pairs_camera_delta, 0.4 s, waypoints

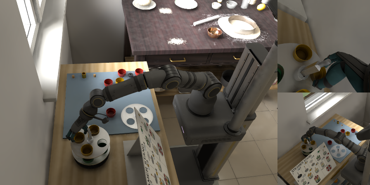R -268 195 1128, -12 64 76, -78 42 -47, 49, tips 12 8 105, 18 70 105, 3 70 105. Base. Camera 1095, 8 -69 -72

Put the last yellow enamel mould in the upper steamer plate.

position x=+27 y=-73 z=+33 rotation rx=-0.4 ry=-1.3 rz=-2.3 grip=+15 thumb thumb_x=+0 thumb_y=-7 thumb_z=+0 index index_x=+0 index_y=+8 index_z=+0 middle middle_x=+0 middle_y=+8 middle_z=+0 | base forward=+0 left=+0 turn_left=+0.0
